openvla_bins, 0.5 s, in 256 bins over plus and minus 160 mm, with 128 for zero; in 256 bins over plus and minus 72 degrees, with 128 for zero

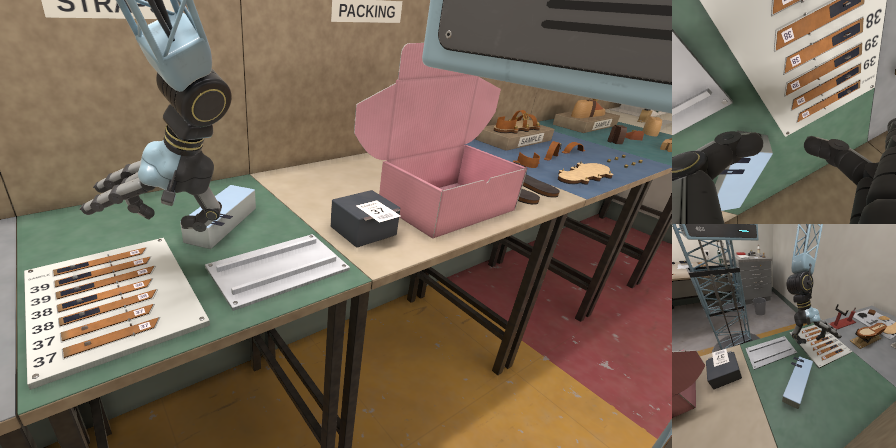R -317 -7 781, -39 69 61, -92 -26 -30, 47, tips 0 -36 158, 30 124 157, 0 34 160, -30 125 157. Base. Camera 496, 5 -87 -49

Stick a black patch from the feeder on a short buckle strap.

165 105 190 114 154 128 80 128 128 128 128 128 128 128 128 128 128 128 128 128 128 128
